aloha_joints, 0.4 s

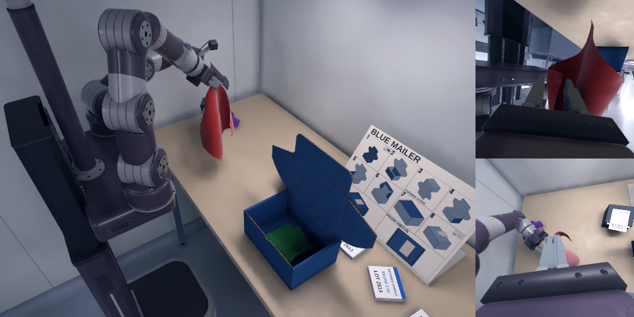R joints -45 1 9 118 -55 22 -96, 414 70 378, 63 21 -74, 18 -98 -12, 2. L joints 11 67 12 66 -144 -103 21, 400 128 176, -65 -71 -27, 74 -67 -1, 38. Torso joints 804. Base. Camera -65 -870 951, 38 65 -66, 85 -53 -3
[0.198, 1.164, 0.211, 1.148, -2.517, -1.806, 0.365, 0.41, -0.790, 0.018, 0.159, 2.064, -0.962, 0.381, -1.670, 0.02, 0.804, 0.000, 0.000, 0.000]

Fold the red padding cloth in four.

[0.188, 1.148, 0.228, 1.174, -2.511, -1.781, 0.353, 0.41, -0.790, 0.017, 0.159, 2.065, -0.963, 0.381, -1.670, 0.00, 0.804, 0.000, 0.000, 0.000]
